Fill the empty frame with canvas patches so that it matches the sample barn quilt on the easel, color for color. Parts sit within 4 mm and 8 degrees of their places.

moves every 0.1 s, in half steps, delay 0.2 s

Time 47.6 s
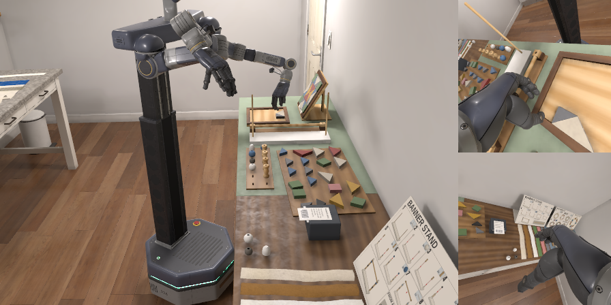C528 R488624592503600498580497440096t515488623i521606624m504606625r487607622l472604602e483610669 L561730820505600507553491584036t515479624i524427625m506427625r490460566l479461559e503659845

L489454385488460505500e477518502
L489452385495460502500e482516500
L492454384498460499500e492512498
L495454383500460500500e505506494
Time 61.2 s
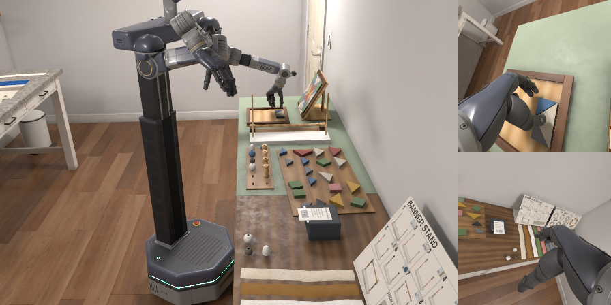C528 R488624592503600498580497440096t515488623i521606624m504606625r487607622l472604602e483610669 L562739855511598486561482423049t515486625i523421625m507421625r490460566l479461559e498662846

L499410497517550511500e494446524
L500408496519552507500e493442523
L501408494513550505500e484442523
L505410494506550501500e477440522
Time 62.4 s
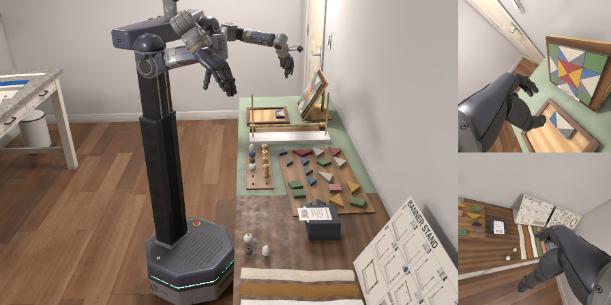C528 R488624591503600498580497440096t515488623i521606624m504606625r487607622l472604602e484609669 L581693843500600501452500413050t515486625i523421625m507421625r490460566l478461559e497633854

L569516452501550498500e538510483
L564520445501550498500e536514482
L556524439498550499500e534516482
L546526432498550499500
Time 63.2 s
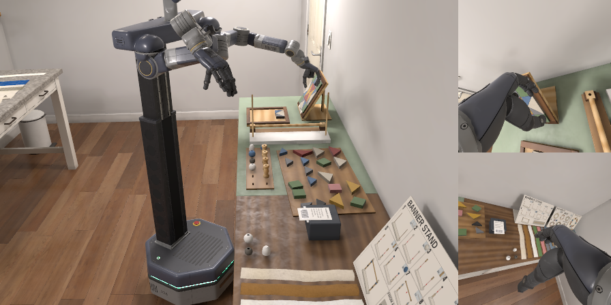C528 R488624591503600498580497440096t515488623i521606624m504606625r487607622l472604602e483610669 L605702815500600500404500472050t515486625i523421625m507421625r490460566l478461559e511639846

L473526417498552499500e502512496
L464524421498552499500e498512499
L458524424500550500500e498512499
L453524424500550500500e499516497
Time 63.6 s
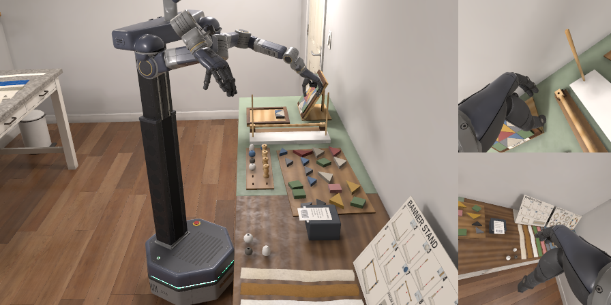C528 R488624591503600498580497440096t515488623i521606624m504606625r487607622l472604602e483610669 L601709797500600500401500512050t515486625i523421625m507421625r490460566l478461559e511641846

L453522424498550499500e502512496
L452524426500550500500e508510493
L455522425500550500500e515510488
L457524422500550500500
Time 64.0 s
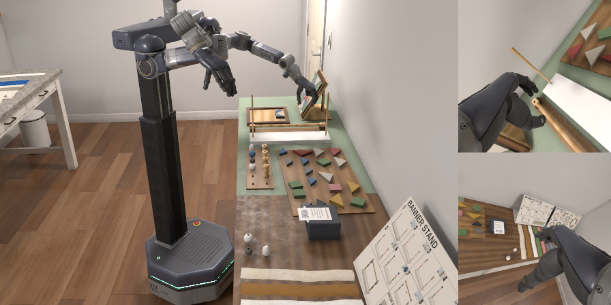C528 R488624591503600498580497440096t515488623i521606624m504606625r487607622l472604602e483610669 L592714782500600501410500544050t515486625i523421625m507421625r490460566l478461559e511643845

L461524422500550500500
L464526421499552502500
L469526419499552502500
L475526417500550500500e540530453
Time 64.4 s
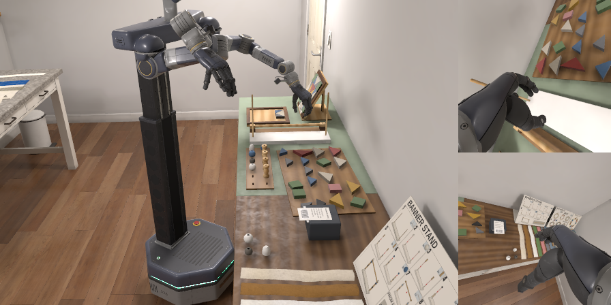C528 R488624591503600498580497440096t515488623i521606624m504606625r487607622l472604602e483610669 L582721763500600501438499579050t515486625i523421625m507421625r490460566l478461559e517649840

L482528417500550500500e545530442
L489528416500552500500e546534432
L495528417498552499500e545536420
L503530419499550497500e546530409
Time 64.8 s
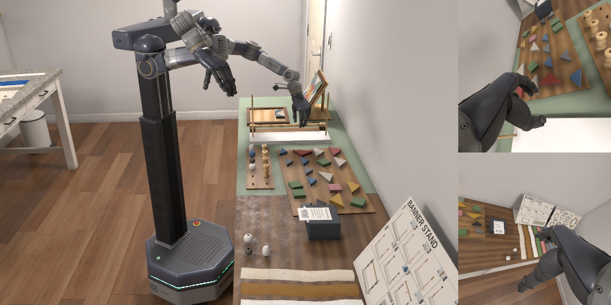C528 R488624591503600498580497440096t515488623i521606624m504606625r487607622l472604602e483610669 L578727744500600501473499596050t515486625i523421625m507421625r490460566l478461559e526656827

L506536418501550498500
L507542416500550500500
L503550432500538500500
L499558462
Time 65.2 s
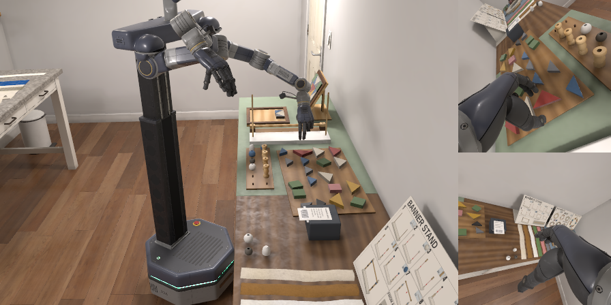C528 R488624591503600498580497440096t515488623i521606624m504606625r487607622l472604602e483610669 L580736725500600501512499599050t515486625i523421625m507421625r490460566l478461559e535662804

L498546486499504497500
L498520499
hold
hold
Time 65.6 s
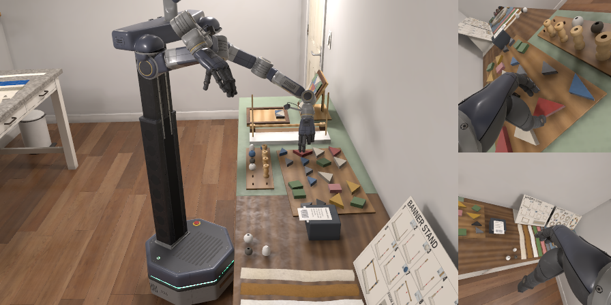C528 R488624591503600498580497440096t515488623i521606624m504606625r487607622l472604602e483609669 L580745720500600500520500598050t515486625i523421625m507421625r490460566l478461559e536667794

hold
hold
hold
L500496500
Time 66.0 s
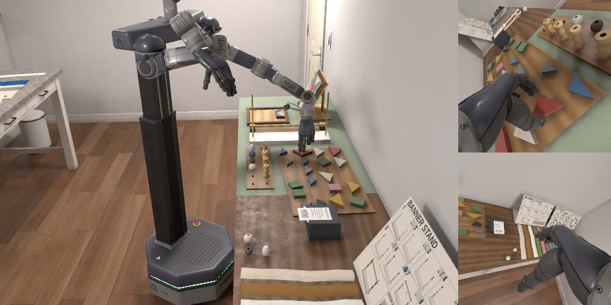C528 R488624591503600498580497440096t515488623i521606624m504606625r487607622l472604602e483609669 L580745720500600500520500598050t515486625i523421625m507421625r490460566l478461559e535667794

hold
hold
hold
L497512501
L495524502499500502500
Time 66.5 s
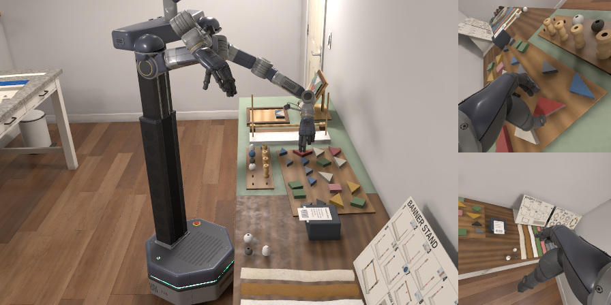C528 R488624591503600498580497440096t515488623i521606624m504606625r487607622l472604602e483609669 L580745720500600500520499598050t515486625i523421625m507421625r490460566l478461559e536667794

L495524502
L497520501
L497512501
L497506501
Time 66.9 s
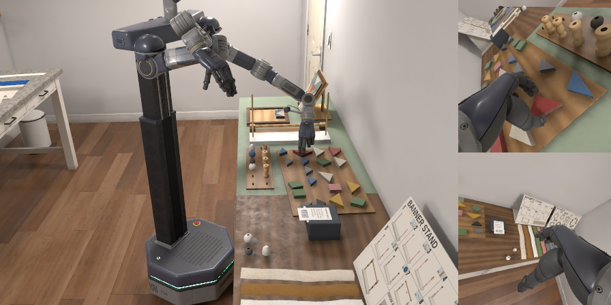C528 R488624591503600498580497440096t515488623i521606624m504606625r487607622l472604602e483609669 L580750720499600500520500598050t515486625i523421625m507421625r490460566l478461559e535669790

hold
hold
hold
hold
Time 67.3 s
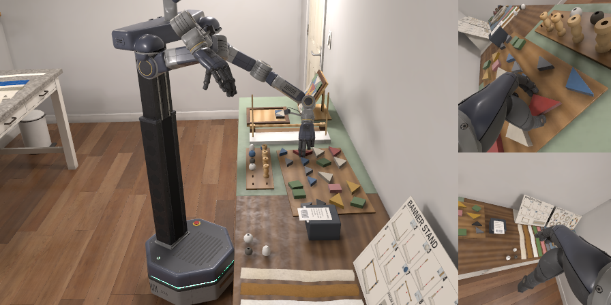C528 R488624591503600498580497440096t515488623i521606624m504606625r487607622l472604602e483609669 L580751720499600500520500598050t515486625i523421625m507421625r490460566l478461559e534670790

hold
L496498503
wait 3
Lt500493500i500505500m500505500
hold
Li500505500m500505500
Lt500499500i500505500m500505500
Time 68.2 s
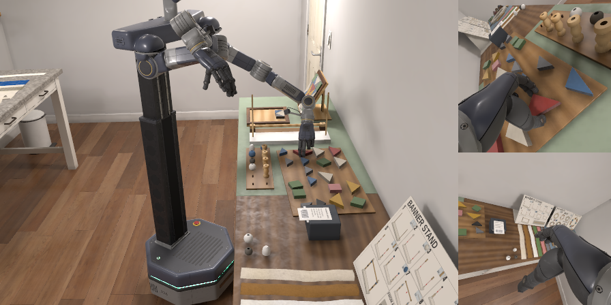C528 R488624591503600498580497440096t515488623i521606624m504606625r487607622l472604602e483609669 L580751720499600500520500598045t515483625i523423625m507423625r490460566l478461559e534670790

Lt500498500i500501500m500501500
Lt501493499i500502500m500502499r500500499l500500499
Lt501487497i500503499m500503498r500500497l501500497
Li499505499m500505498
Lt501488498i499507499m500507499r500500497l501499497
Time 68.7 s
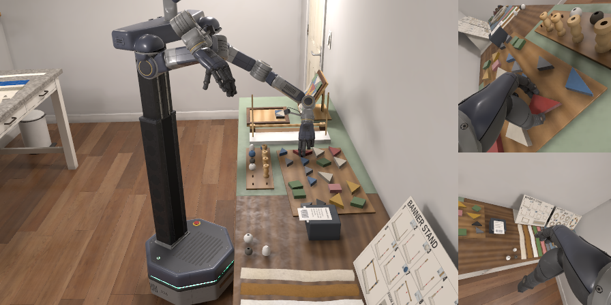C528 R488624591503600498580497440096t515488623i521606624m504606625r487607622l472604602e483609669 L580751720499600500520500598040t515480625i524426626m507425625r490460565l478461559e534670790

Lr500500497l501499498
Ll500500498
Lr500500497l500500498
hold
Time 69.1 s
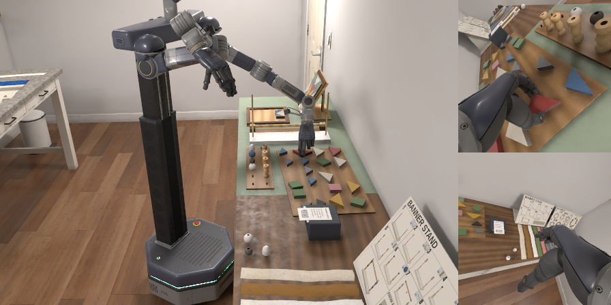C528 R488624591503600498580497440096t515488623i521606624m504606625r487607622l472604602e483609669 L580751720499600500520500598038t515479624i524426626m507426626r490460561l479460555e534670790

L496488500r500499497l500499498e505490503
L496470500e509482514
L492452516500508500500e507480530
L481446542500522500500t500488498r500499498l500499499e504478545
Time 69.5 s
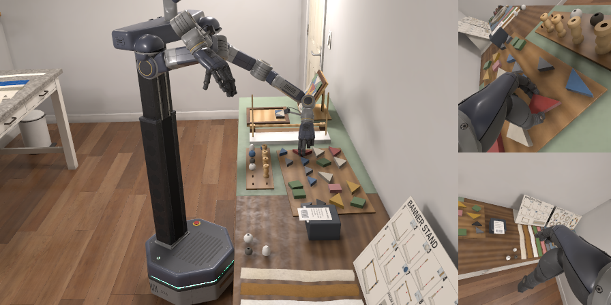C528 R488624591503600498580497440096t515488623i521606624m504606625r487607622l472604602e483609669 L580749720500600500520500598038t515479624i524426626m507426626r490459558l479459552e535668792

L471452570498532499500e498480557
L461464594500540500500e487484565
L453474609500542500500r499499499e481488567
L452480612500542500500e478488565
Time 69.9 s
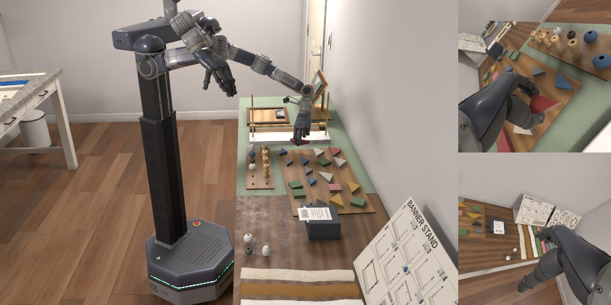C528 R488624591503600498580497440096t515488623i521606624m504606625r487607622l472604602e483609669 L574739734501600500541500591038t515479624i524426626m507426626r490458556l478458551e534664806

L452482612502544501500e477488558
L452482612501544503500e474486554
L452482612501544503500e474482552
L452484612502544501500e472480551
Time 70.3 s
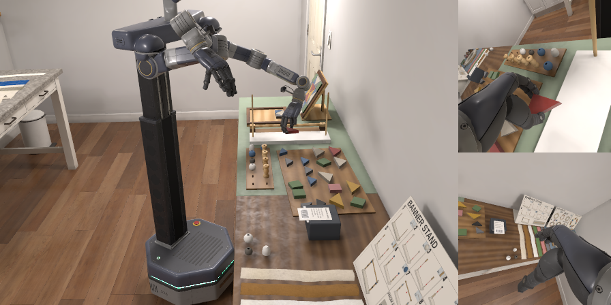C528 R488624591503600498580497440096t515488623i521606624m504606625r487607622l472604602e483610669 L564734759501600499568500573038t515479624i524426626m507426626r490458556l478458551e528661822

L453484613502544501500e471478548
L453484613501542503500e469474547
L457484602501538503500e473474540
L464488578500532500500e478480529
